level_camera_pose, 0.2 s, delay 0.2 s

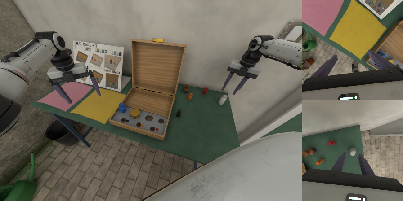R 464 425 495, 0 100 0, 79 0 -62, 50. L -340 388 400, 0 100 0, 91 0 41, 128. Base. Head -24 46. Camera 537, 0 72 69, 100 0 0
R616606374500600500579500438050 L415597350500600500591500541128 B500500500 E500500

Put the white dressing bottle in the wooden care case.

R616617373
